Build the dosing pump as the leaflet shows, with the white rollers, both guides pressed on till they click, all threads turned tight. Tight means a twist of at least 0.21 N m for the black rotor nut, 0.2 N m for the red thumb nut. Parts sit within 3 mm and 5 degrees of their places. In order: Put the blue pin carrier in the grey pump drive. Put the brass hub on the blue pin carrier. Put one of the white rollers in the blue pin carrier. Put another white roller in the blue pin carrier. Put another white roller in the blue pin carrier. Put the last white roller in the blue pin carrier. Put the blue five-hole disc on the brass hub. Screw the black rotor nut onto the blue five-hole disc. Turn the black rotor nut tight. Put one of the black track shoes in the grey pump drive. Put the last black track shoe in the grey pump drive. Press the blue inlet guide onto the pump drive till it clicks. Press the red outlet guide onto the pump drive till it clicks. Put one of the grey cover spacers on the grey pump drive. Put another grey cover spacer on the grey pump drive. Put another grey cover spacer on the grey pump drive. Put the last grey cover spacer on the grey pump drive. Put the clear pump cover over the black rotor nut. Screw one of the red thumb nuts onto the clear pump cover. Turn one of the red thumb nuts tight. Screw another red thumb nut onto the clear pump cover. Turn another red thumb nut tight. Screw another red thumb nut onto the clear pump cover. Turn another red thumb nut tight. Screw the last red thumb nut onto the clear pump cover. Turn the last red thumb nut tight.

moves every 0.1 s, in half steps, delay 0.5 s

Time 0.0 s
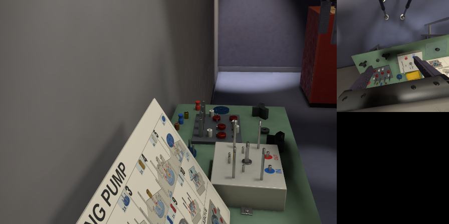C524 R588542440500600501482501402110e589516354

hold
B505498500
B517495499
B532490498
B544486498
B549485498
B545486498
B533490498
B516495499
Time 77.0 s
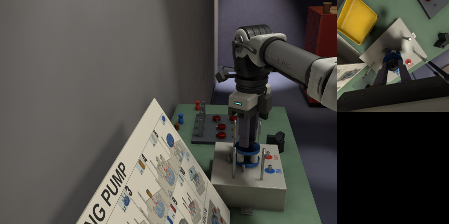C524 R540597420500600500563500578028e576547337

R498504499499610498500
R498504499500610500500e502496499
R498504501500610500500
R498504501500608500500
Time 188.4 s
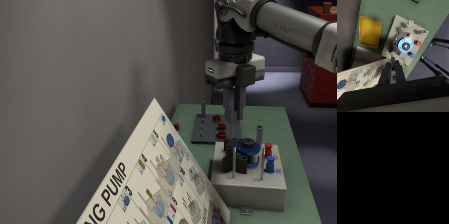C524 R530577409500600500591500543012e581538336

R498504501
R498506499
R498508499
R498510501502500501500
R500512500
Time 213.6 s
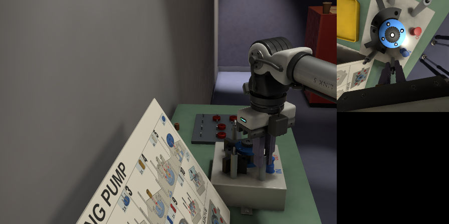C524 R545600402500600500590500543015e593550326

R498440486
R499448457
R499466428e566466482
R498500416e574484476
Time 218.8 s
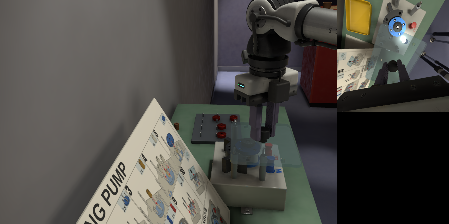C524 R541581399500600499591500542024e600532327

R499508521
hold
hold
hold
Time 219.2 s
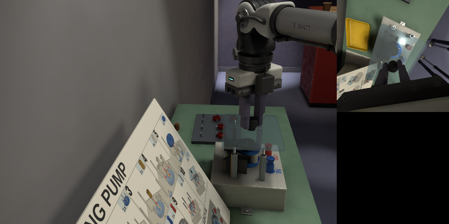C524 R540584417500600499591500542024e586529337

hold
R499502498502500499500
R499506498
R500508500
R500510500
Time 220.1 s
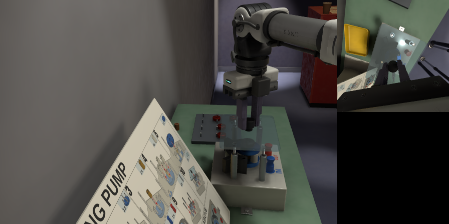C524 R540587420500600500591500541024e581532339

R500508500
R500508500
R501510502
hold
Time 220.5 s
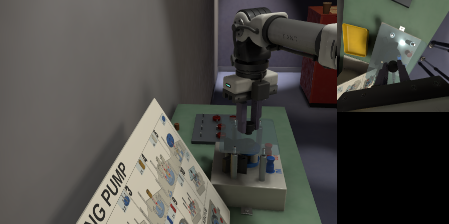C524 R540589421500600500591500541024e580533339

R500502500
hold
hold
R500500500
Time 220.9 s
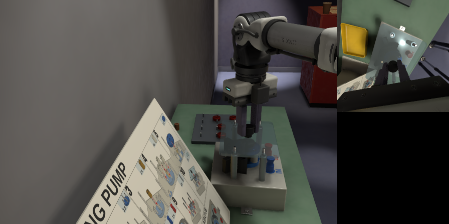C524 R540591420500600500591500541024e580534339

hold
hold
hold
R500500500500500500510
R500500500500500500507
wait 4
R500494500
R500476500
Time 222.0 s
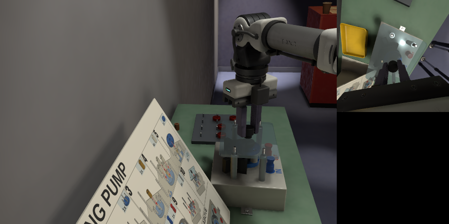C524 R540591421500600500591500541024e580534339

R499458504500496500500
R497448519500488500500
R493454543500480500503e465492532
R491472573500472500500e442498553
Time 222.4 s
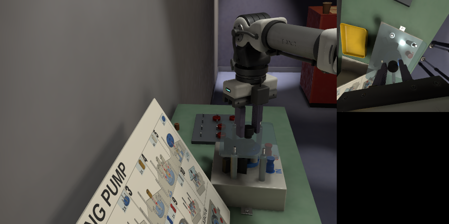C524 R540591421500600500591500541031e580534339

R488494592500466500500e430498571
R486510599500464500500e426510578
R486522599500464500500e433508581
R487532595500464500500e445498581
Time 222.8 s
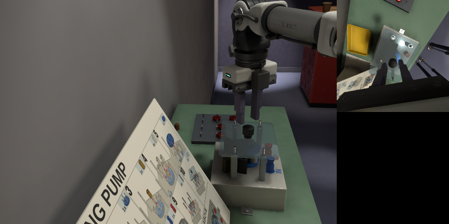C524 R540584422500600500589500545031e580530340

R489546588500464500500e457498576
R493566572500464500500e462512564
R494582560501464502500
R492588554501462502500
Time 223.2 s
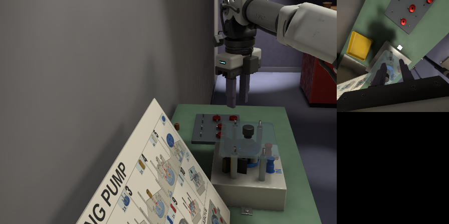C524 R537582443500600500574499567034e566531354

R493584552500464500500
R496576547500470500500
R496564538502474501500
R497546528502480501500
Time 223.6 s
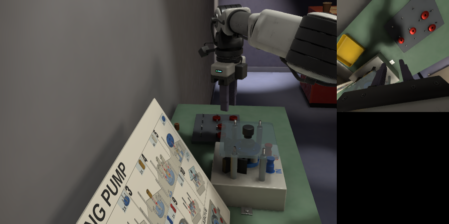C524 R535593461501600500554500584034e555531371

R496530518501488502500
R498514509500494500500
hold
hold
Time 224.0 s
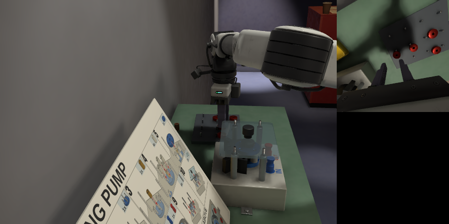C524 R534610471501600500531500595034e549537382

R502512499
R500524500501502502500
R500528500
R500522500
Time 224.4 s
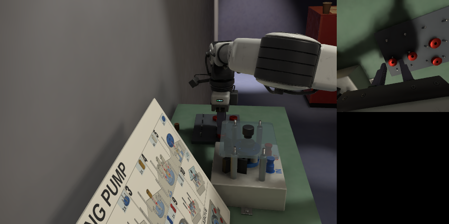C524 R533616474501600500523500597034e547540386

hold
hold
R500500500
hold
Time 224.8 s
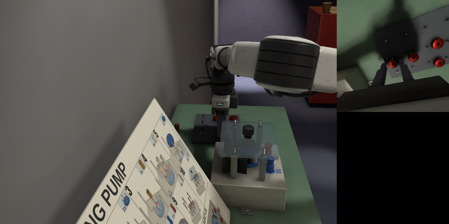C524 R533619474500600500524500597034e547541386

R500500500500500500465
hold
hold
hold
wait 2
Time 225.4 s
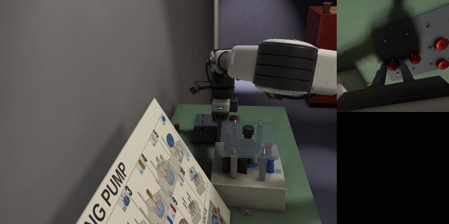C524 R533621474500600500524500597034e546543386

R500496500
R502478499499498498500
R503456495499496498500
R507436479500488500500
R515422463498482501500
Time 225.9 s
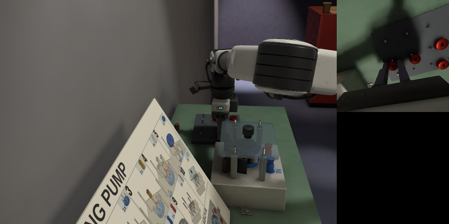C524 R533621474500600500524500597024e546543387

R523416448498478501500e526470445
R527416441500476500500e528488434
R526418437499476498500e529500430
R527420432499476498500e532500435
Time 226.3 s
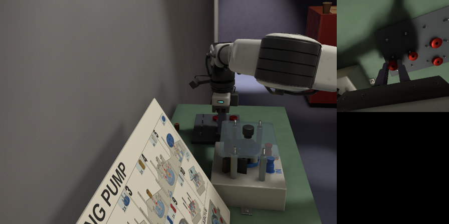C524 R534615474500600500522500598024e547540386

R532430427498474499500e541488431
R536446420498476501500e551480428
R537480422500478500500
R534512428499480498500
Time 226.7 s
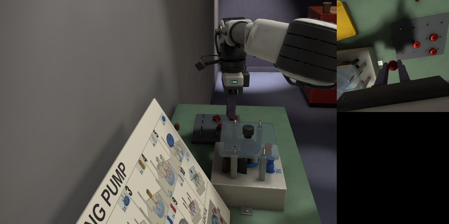C524 R539597463500600501505499600024e553534374

R526524443499486498500
R518520460499490498500
R509510481
hold
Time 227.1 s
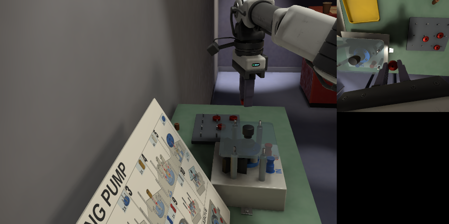C524 R546584447499600500488500599024e561531359

hold
R500500500
R500502500
R500506500499498502500
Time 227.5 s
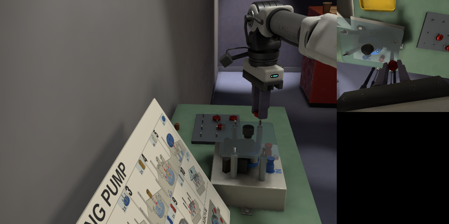C524 R551588436501600500478500597024e570533348

R500510500
R500510500
R500510500
R500510500
R500510500
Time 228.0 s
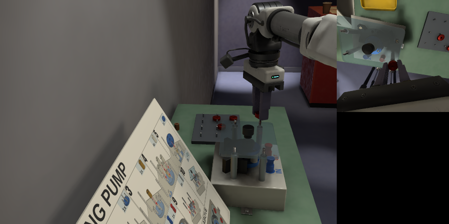C524 R551588436501600500478500597024e571533347

R500508500
R500506500
hold
hold
